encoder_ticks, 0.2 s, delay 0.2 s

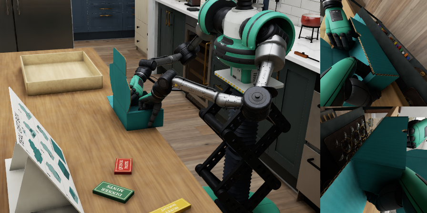R joints 16 41 -32 112 46 -39 -70, 513 -115 871, 76 -4 -65, 3 100 -3, 0, tips 15 39 124, 20 51 126, 3 51 124, -12 50 120, -29 49 109. L joints 41 42 -49 107 64 -67 -48, 465 95 872, 27 13 -95, -4 99 12, 4, tips 14 -33 124, 22 -52 123, 5 -52 121, -11 -47 62, -23 -43 49. Torso joints 293. Base. Camera 930 1478 1552, -32 -87 -39, -94 34 2
2235,2518,1678,3325,2572,1601,1255,0,15,39,124,20,51,126,3,51,124,-12,50,120,-29,49,109,2512,2524,1492,3263,2777,1283,1507,4,14,-33,124,22,-52,123,5,-52,121,-11,-47,62,-23,-43,49,293,0,0,2048

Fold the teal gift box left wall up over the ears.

2230,2516,1676,3318,2573,1618,1246,0,17,70,109,20,33,118,4,44,120,-12,46,117,-28,48,109,2503,2526,1498,3255,2791,1295,1500,0,16,-51,118,22,-49,121,5,-50,120,-11,-46,61,-22,-42,50,293,0,0,2048
